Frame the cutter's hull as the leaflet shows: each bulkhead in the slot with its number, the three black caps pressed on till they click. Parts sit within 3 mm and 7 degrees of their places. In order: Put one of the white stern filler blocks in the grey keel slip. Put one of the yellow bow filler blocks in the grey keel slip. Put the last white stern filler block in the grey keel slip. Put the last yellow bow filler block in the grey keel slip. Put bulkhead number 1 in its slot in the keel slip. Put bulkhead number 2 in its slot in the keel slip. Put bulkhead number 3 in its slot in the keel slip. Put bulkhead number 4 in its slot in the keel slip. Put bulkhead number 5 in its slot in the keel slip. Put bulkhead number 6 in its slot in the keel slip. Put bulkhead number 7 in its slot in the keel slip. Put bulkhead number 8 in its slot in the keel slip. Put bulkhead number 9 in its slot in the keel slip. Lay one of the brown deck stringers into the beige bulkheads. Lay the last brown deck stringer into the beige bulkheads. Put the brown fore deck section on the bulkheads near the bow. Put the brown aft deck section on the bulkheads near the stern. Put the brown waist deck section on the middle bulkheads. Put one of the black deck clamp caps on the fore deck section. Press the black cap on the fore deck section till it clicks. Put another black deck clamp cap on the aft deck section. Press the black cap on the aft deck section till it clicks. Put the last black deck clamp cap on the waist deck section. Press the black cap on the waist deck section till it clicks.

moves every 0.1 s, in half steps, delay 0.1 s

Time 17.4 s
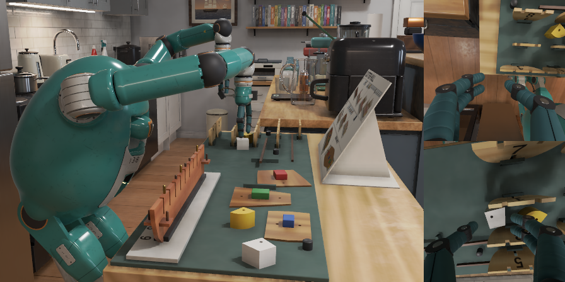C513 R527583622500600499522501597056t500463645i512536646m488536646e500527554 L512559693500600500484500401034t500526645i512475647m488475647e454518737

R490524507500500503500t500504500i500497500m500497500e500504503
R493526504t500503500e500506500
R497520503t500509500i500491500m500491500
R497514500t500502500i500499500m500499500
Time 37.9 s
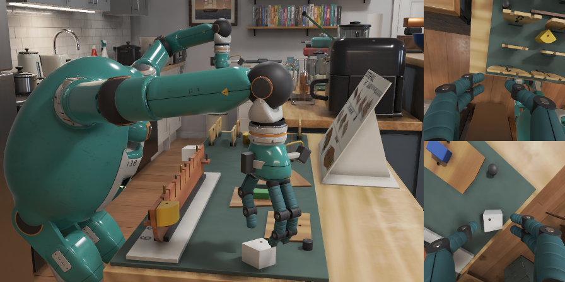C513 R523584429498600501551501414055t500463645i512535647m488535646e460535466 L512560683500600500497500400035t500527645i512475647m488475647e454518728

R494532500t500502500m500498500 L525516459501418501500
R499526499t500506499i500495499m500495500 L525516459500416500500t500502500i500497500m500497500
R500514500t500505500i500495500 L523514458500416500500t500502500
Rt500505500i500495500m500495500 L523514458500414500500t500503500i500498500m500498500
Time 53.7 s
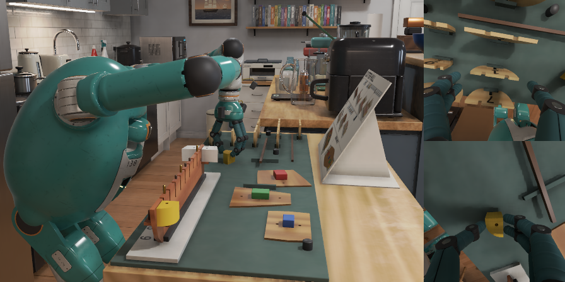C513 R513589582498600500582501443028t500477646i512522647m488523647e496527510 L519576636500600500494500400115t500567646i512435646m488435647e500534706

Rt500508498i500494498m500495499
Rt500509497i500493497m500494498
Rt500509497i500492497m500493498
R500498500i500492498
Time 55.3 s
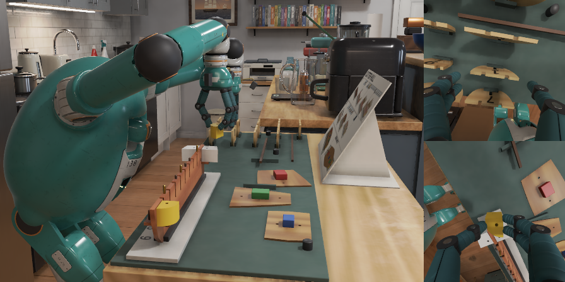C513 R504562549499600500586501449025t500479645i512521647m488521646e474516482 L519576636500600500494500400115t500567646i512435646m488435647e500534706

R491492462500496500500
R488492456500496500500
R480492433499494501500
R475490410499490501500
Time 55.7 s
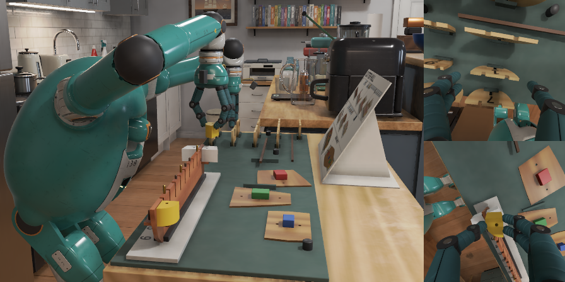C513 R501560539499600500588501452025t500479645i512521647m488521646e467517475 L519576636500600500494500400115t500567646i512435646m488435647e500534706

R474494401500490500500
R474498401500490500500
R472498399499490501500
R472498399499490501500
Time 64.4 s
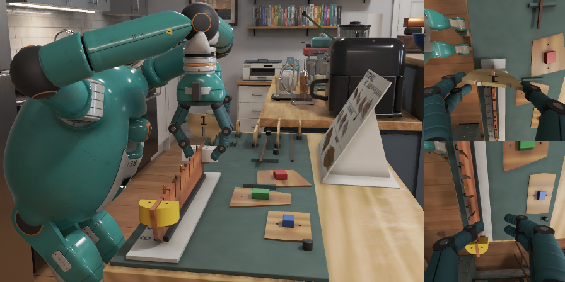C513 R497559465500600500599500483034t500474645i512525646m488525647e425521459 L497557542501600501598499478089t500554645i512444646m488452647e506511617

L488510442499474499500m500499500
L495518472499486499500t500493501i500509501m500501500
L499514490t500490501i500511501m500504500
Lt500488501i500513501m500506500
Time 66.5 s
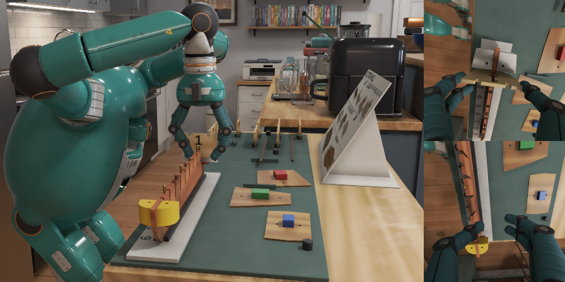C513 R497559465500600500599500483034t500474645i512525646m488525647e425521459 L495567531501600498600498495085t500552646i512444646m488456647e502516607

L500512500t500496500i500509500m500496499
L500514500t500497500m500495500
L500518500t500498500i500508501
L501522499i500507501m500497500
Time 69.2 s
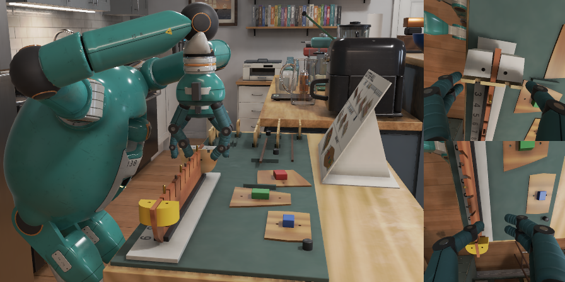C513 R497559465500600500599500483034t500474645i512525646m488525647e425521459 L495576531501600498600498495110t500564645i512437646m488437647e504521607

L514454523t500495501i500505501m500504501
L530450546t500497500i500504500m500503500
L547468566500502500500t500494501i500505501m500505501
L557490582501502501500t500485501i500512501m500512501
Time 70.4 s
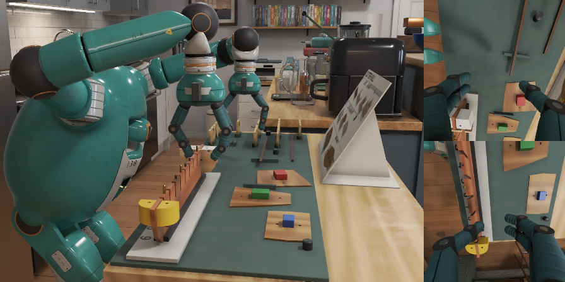C513 R497559465500600500599500483034t500474645i512525646m488525647e425521459 L526568576499600499600501491082t500551646i512453646m488451647e517519648

L559506587501502501500t500491500i500505500m500505500
L561506586501502501500t500491500i500506500m500505500
L561506586503502500500t500492500i500505500m500505500
L559506587503502500500t500496500i500505500m500508500
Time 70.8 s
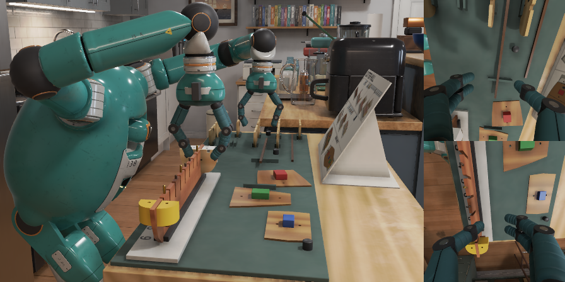C513 R497559465500600500599500483034t500474645i512525646m488525647e425521459 L540569595498600500599502489067t500542646i512459646m488456647e517521664

L558506586501502501500t500496500i500505500m500505500
L558506586501502501500t500495500i500505500m500508500
L559506587501502501500i500505500m500505500
L562506587501502501500t500495500i500505500m500509500
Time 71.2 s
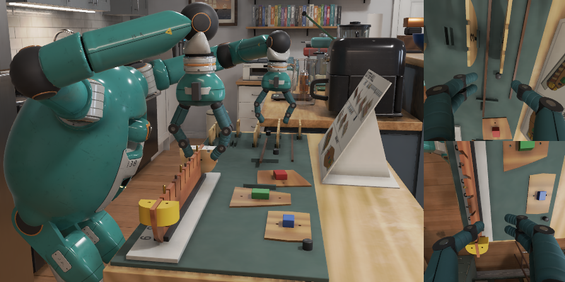C513 R497559465500600500599500483034t500474645i512525646m488525647e425521459 L553571614497600501599503488056t500537646i512464646m488463647e515524675

L561506586t500495500i500505500m500505500
L559506587503502500500t500495500i500508500m500505500e491502522
L559506587t500495500i500505500m500505500e494502514
L561506586500502500500t500495500i500508500m500505500e500504506
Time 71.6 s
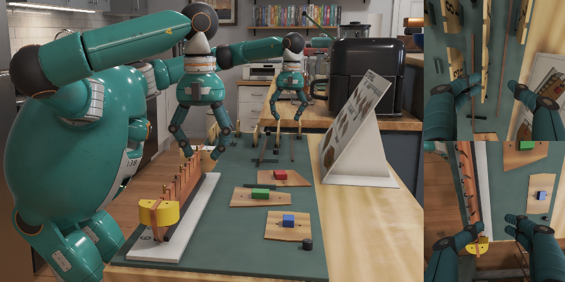C513 R497559465500600500599500483034t500474645i512525646m488525647e425520459 L566572633495600502599505486044t500531646i512471646m488470647e514526681

L558510583t500495500i500504500m500505500e504508499
L555506577500502500500t500495500i500504500m500505500e504504490
L539516557503504500500t500495500i500504500m500505500
L522518532t500495500i500504500m500505500
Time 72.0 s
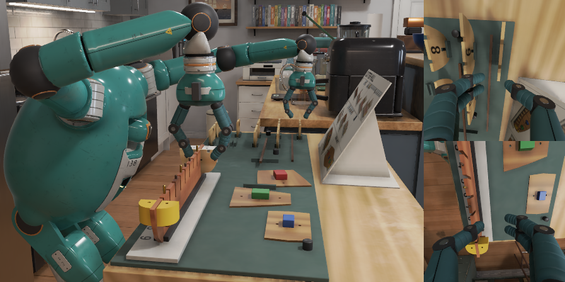C513 R497559465500600500599500483034t500474645i512525646m488525647e425521459 L578574651494600502599506485032t500525646i512476646m488476647e514527681

L510512513t500492498i500506499m500506499
Lt500498500i500502500m500502500
Lt500492498i500505499m500506499
Lt500502501i500499501m500499500
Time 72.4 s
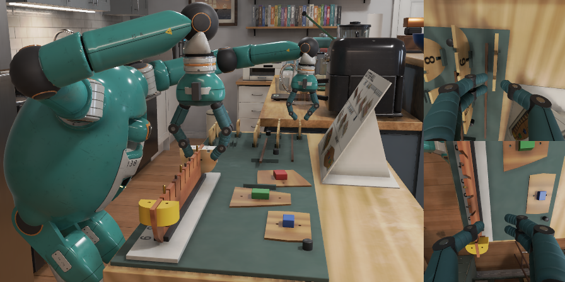C513 R497559465500600500599500483034t500474645i512525646m488525647e425521459 L580576654494600503598506484022t500520645i512481646m488480646e515528680

L500502500t500501500m500500501
L500510500t500504501i500498501m500498501
L500518500t500499500i500502500m500502500
L500526500497500500500t500496499i500503499m500503499
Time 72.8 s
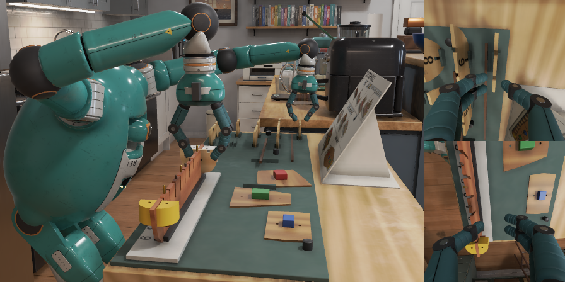C513 R497559465500600500599500483034t500474645i512525646m488525647e425521459 L580577653495600503599506484023t500520645i512480647m488480647e515529681

L500532500t500498501i500503500m500504500
L500528500500500500500t500498500i500502500m500502500
L499520499t500493498i500506498m500507498
L499512499t500498500i500501500m500502500
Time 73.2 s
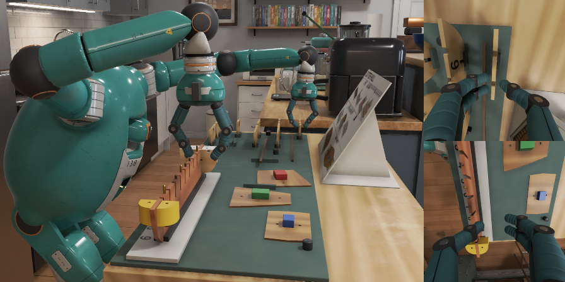C513 R497559465500600500599500483034t500474645i512525646m488525647e425521459 L580583653495600502598506484017t500517645i512483646m488484647e515531682

Lt500493497i500505498m500506498
Lt500502501i500500501m500499501
Lt500497500i500502500m500502500
Lt500501502i500500501m500501501
Lt500498501i500503501m500504501
Lt500497501i500503501
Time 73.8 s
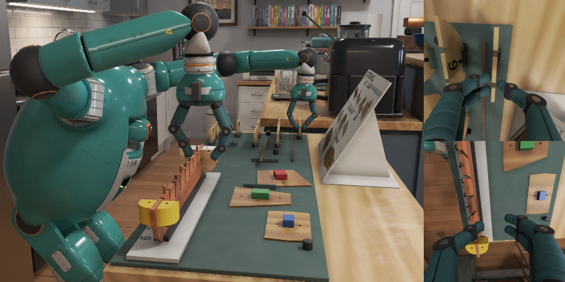C513 R497559465500600500599500483034t500474645i512525646m488525647e425521459 L580584653495600502598506484008t500512645i512487646m488488646e515532682

Lt500496500i500504500m500505500
Lt500495500i500505500m500506500
Lt500501500i500505500m500501500
Lt500495498i500504499m500505498
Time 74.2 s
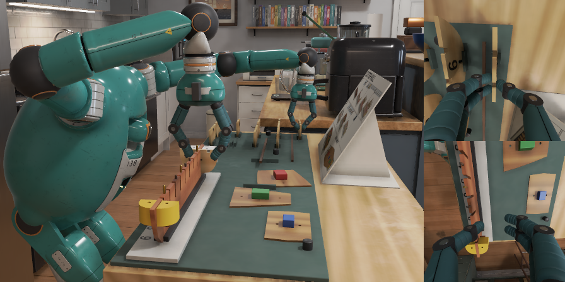C513 R497559465500600500599500483034t500474645i512525646m488525647e425521459 L580584653495600502598506484003t500511646i512490647m488491647e515532682

Lt500488494i500508496m500509495
Lt500481490i500511494m500514493
L500498500t500482491
L500482500i500512494
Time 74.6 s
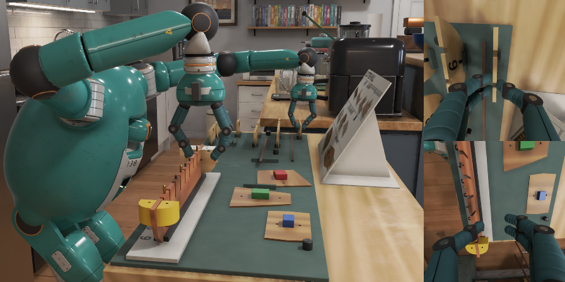C513 R497559465500600500599500483034t500474645i512525646m488525647e425521459 L580584653495600502598506484001t500510645i512491647m488492647e515532682

L497464494500502500500
L479452470500510500500
L461446446500518500500
L448450428499524499500
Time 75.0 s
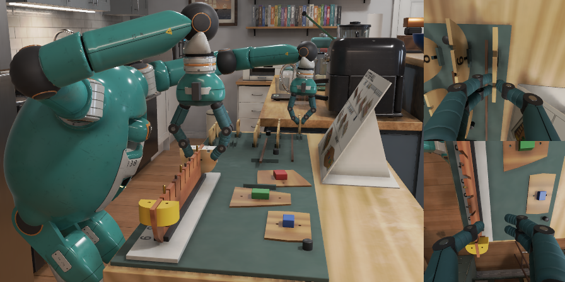C513 R497559465500600500599500483034t500474645i512525646m488525647e425521459 L578578651495600502598506481000t500509645i512491646m488492647e514529682

L442460420499528499500
L443468421500528500500
L448470426500526500500
L461478446499518501500
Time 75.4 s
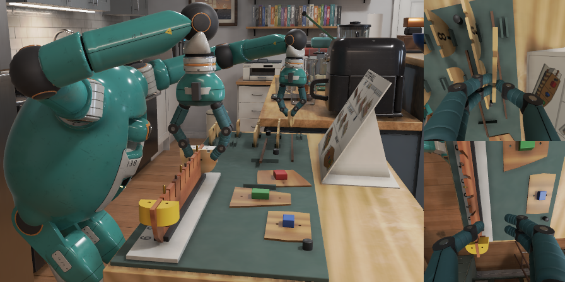C513 R497559465500600500599500483034t500474645i512525646m488525647e425521459 L566568634496600503592504462000t500509645i512491646m488492647e513524682

L474488464499512501500
L475492466500512500500
L467492454500516500500
L453492434499522501500
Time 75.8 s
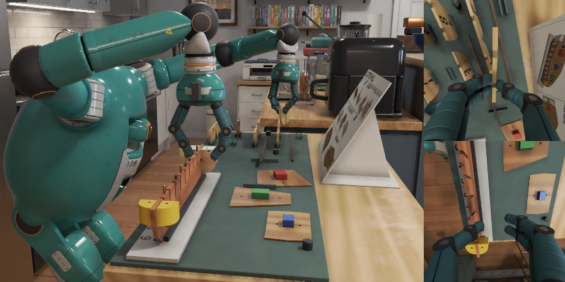C513 R497559465500600500599500483034t500474645i512525646m488525647e425521459 L559565624497600503587504451000t500509645i512491646m488492647e514523679

L443490418500528500500e509486461
L438488413500530500500e509482452
L438488413500530500500
L438490413500530500500
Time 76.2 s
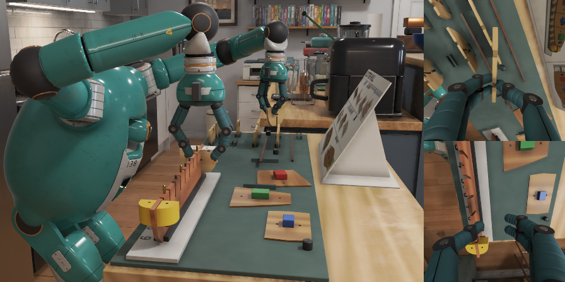C513 R497559465500600500599500483034t500474645i512525646m488525647e425521459 L547563608498600504576504435000t500509645i512491646m488492647e516520671

L437490411499530501500e503474439
L438488410499530501500e498468432
L438488413500530500500e497476431
L438492413500530500500
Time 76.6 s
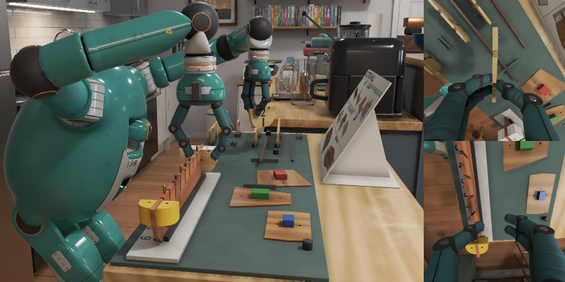C513 R497559465500600500599500483034t500474645i512525646m488525647e425521459 L533560588498600504559504419000t500509645i512491646m488492647e516515658

L439490411500530500500
L438488410500530500500
L437488411500530500500
L437488411500532500500
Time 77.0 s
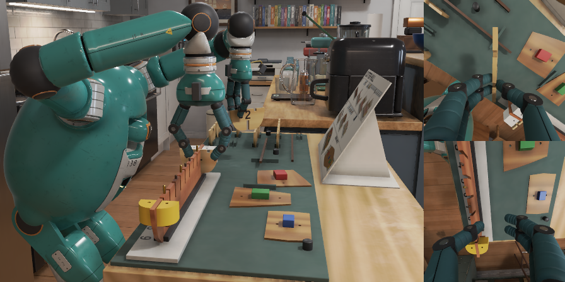C513 R497559465500600500599500483034t500474645i512525646m488525647e425521459 L520558569500600505539505408000t500509645i512491646m488492647e514513640

L438490413500532500500
L438490413499530501500
L437490411499530501500
L438490413500530500500
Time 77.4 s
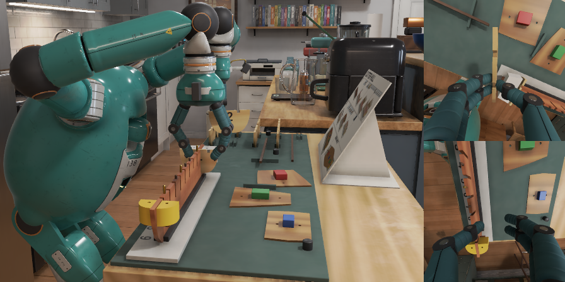C513 R497559465500600500599500483034t500474645i512525646m488525647e425521459 L505556550500600506516506401000t500509645i512491646m488492647e508511620

L443490418500528500500
L456492437499520499500
L470496457499514499500
L478498468500512500500
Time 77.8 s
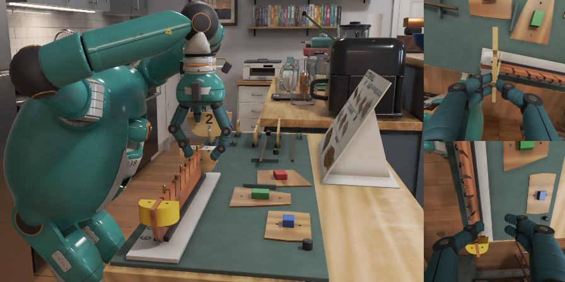C513 R497559465500600500599500483034t500474645i512525646m488525647e425521459 L493554533502600506496506400000t500509645i512491646m488492647e496510603

L481498471500510500500
L482502476499508499500
L485504479499508499500
L486508480500506500500
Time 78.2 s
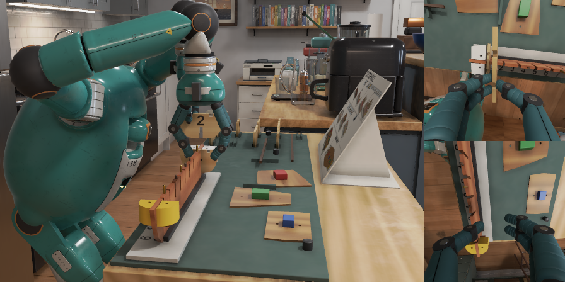C513 R497559465500600500599500483034t500474645i512525646m488525647e425521459 L489554526502600506489506401000t500509645i512491646m488492647e490511596

L489514483500504500500
L493524490500504500500
L497530494
L497520497
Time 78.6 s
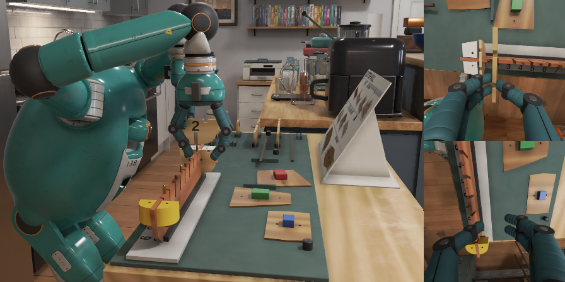C513 R497559465500600500599500483034t500474645i512525646m488525647e425521459 L486557523503600506485507401000t500509645i512491646m488492647e487513593

L499506499
hold
hold
L501504501500504500500
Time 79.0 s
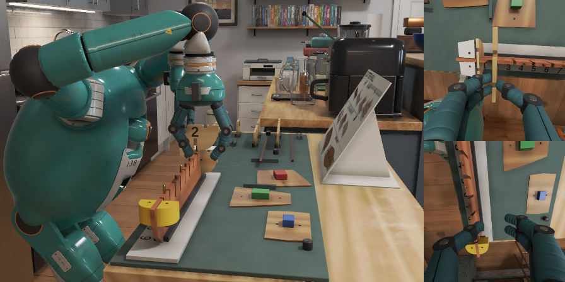C513 R497559465500600500599500483034t500474645i512525646m488525647e425521459 L486559522503600506484506401000t500509645i512491646m488492647e488514593

L500506503501508499500
L499506501
L500506500
L500506500
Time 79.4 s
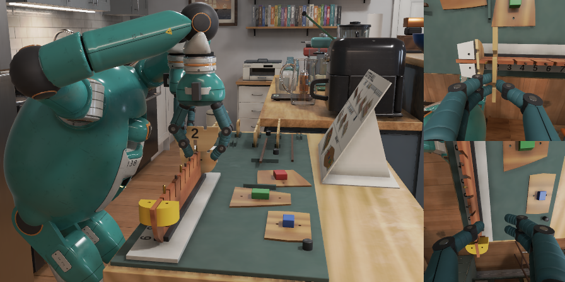C513 R497559465500600500599500483034t500474645i512525646m488525647e425521459 L486561523504600507481507402000t500509645i512491646m488492647e488514593

L500506500
L500508500
L500512500
L500516500
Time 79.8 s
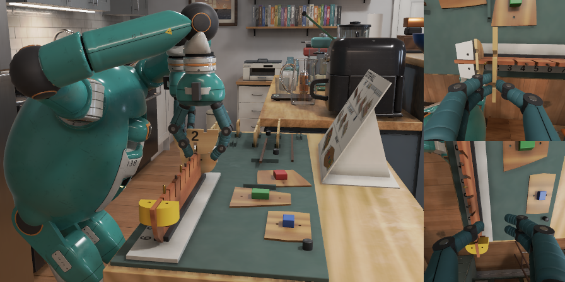C513 R497559465500600500599500483034t500474645i512525646m488525647e425521459 L486562523503600507481507402000t500509645i512491646m488492647e489515593

L500522500
L501524501
L501524501
L500518500
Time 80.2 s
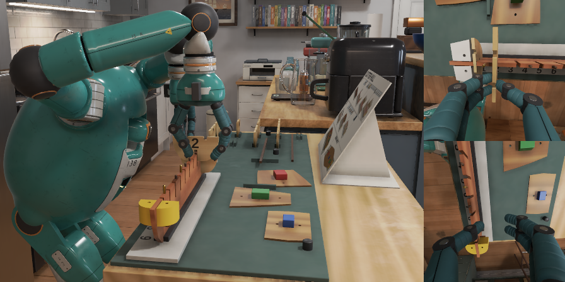C513 R497559465500600500599500483034t500474645i512525646m488525647e425521459 L486567523503600507481507402000t500509645i512491646m488492647e490517593

L500512500
L500512500
L500514500
L501518499
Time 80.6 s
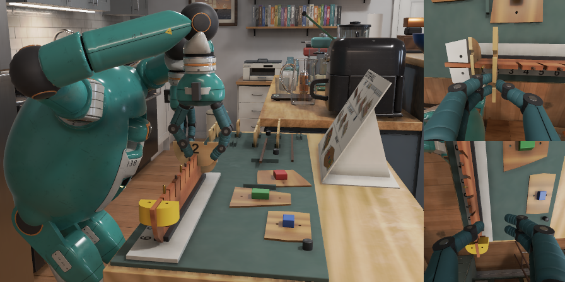C513 R497559465500600500599500483034t500474645i512525646m488525647e425521459 L486570523504600507481507402000t500509645i512492646m488492647e491519593

L501524499
L503530500
L506530500
L506522500
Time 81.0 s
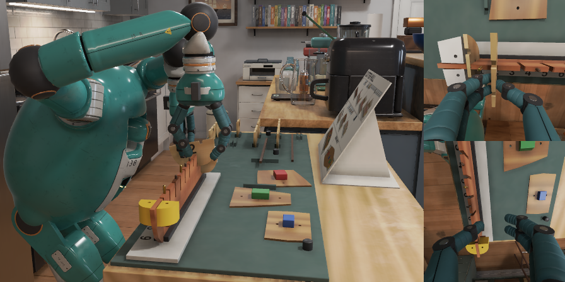C513 R497559465500600500599500483034t500474645i512525646m488525647e425521459 L486574523503600507481507402000t500509645i512491646m488492647e492521593

L504516499
hold
L506508500
hold
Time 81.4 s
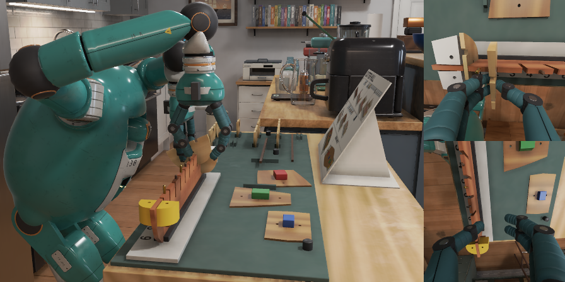C513 R497559465500600500599500483034t500474645i512525646m488525647e425521459 L486576523503600507481507402000t500509645i512491646m488492647e492522593

hold
L506490500t500485493m500515493
L506474500
L503456500
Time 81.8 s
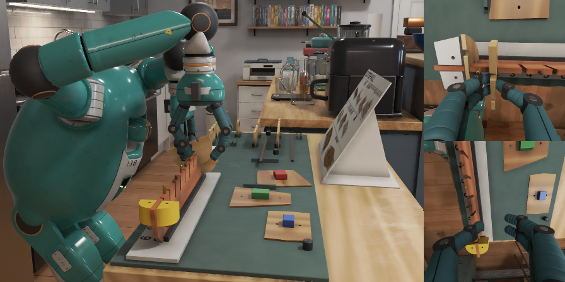C513 R497559465500600500599500483034t500474645i512525646m488525647e425521459 L486575523504600507481507402000t500509645i512491646m488492647e492522593

L500444500
L499438501
L500438503
L503438509
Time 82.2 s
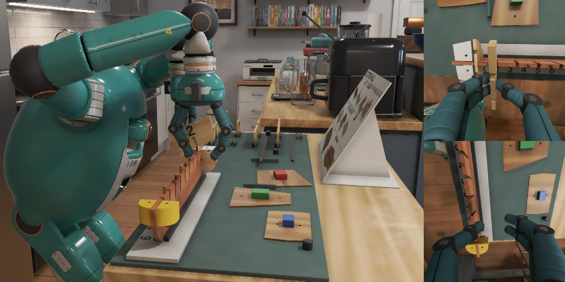C513 R497559465500600500599500483034t500474645i512525646m488525647e425521459 L486563523504600506481507402000t500509645i512491646m488492647e490516593

L504444521
L512464553
L521484585
L525496601e568478596
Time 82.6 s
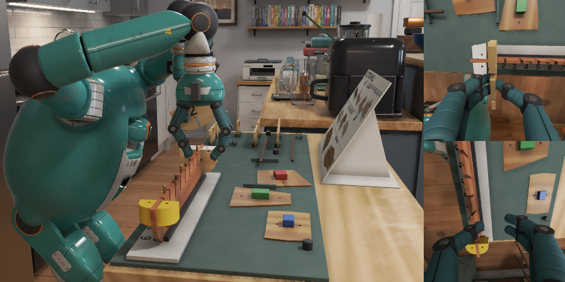C513 R497559465500600500599500483034t500474645i512525646m488525647e425521459 L488553531504600506481507402000t500509645i512491646m488492647e492510598

L524500602e555474600
L522502601e546480600
L524504599
L522518590
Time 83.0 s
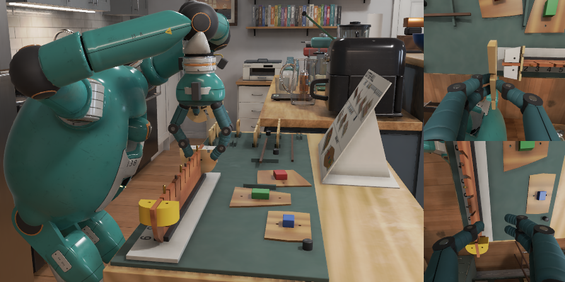C513 R497559465500600500599500483034t500474645i512525646m488525647e425521459 L494553553504600506481507402000t500509645i512491646m488492647e505506620

L517534572
L509550541
L504560516
L501566501
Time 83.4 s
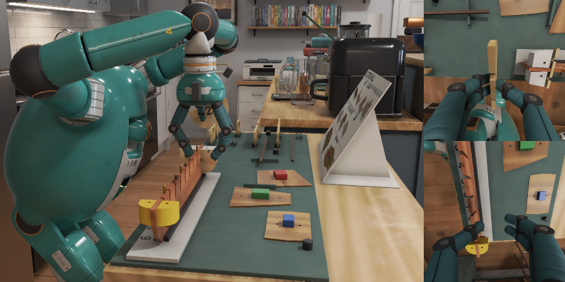C513 R497559465500600500599500483034t500474645i512525646m488525647e425521459 L497561566503600506481507402000t500509645i512491646m488492647e512509635

L500562500
L500552500
L500538500
L500520500
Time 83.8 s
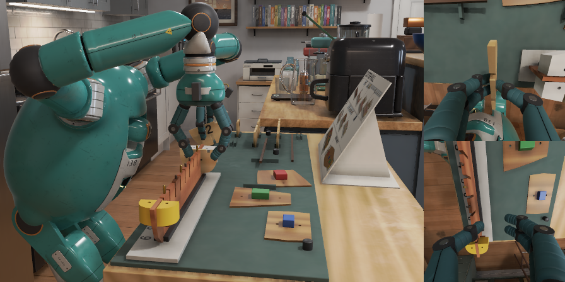C513 R497559465500600500599500483034t500474645i512525646m488525647e425521459 L497574566503600507481507402000t500509645i512491646m488492647e515516635

hold
L499500499
hold
L500502500
L500514500
L500526500
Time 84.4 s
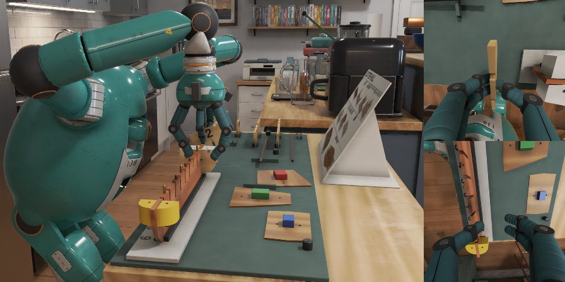C513 R497559465500600500599500483034t500474645i512525646m488525647e425521459 L497576566503600507481507402000t500509645i512491646m488492647e515517635

L500536500
L500542500
L500538500
L500530500
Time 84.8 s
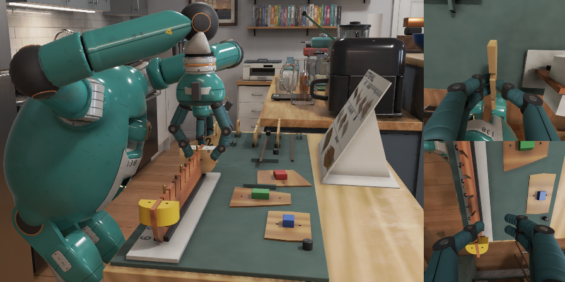C513 R497559465500600500599500483034t500474645i512525646m488525647e425521459 L497583566503600507481507402000t500509645i512491646m488492647e516521634

L500522500
L503516500
L500512500
L500510500
